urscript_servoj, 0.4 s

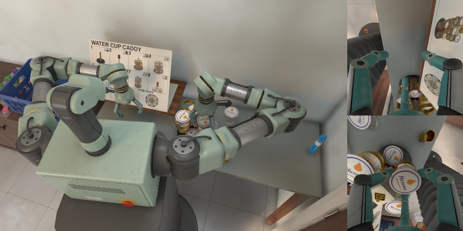R joints 78 62 -81 136 -132 114 60, 346 -271 995, -1 0 -100, -91 42 0, 58, tips 0 -37 146, 32 18 146, -32 18 146. L joints 88 28 -97 119 -127 101 79, 405 87 967, 0 0 -100, 94 33 0, 82, tips 0 49 146, 42 -24 146, -43 -25 146. Torso joints 430. Base. Camera -232 -266 1859, 56 13 -82, 12 -99 -7
servoj([1.3665, 1.0861, -1.4065, 2.3736, -2.3087, 1.9974, 1.0506]) # right
rq_move(151) # right
set_thumb([0.000, -0.037, 0.146]) # right
set_index([0.032, 0.018, 0.146]) # right
set_middle([-0.032, 0.018, 0.146]) # right
servoj([1.5319, 0.4964, -1.6953, 2.0806, -2.2220, 1.7619, 1.3871]) # left
rq_move(108) # left
set_thumb([0.000, 0.049, 0.146]) # left
set_index([0.042, -0.024, 0.146]) # left
set_middle([-0.043, -0.025, 0.146]) # left
set_torso([0.430])
set_base([0.000, 0.000, 0.0000])

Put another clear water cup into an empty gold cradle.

servoj([1.3599, 1.0872, -1.4080, 2.3744, -2.3150, 1.9914, 1.0535]) # right
rq_move(157) # right
set_index([0.032, 0.019, 0.146]) # right
set_middle([-0.032, 0.019, 0.146]) # right
set_base([0.000, 0.000, -0.0003])
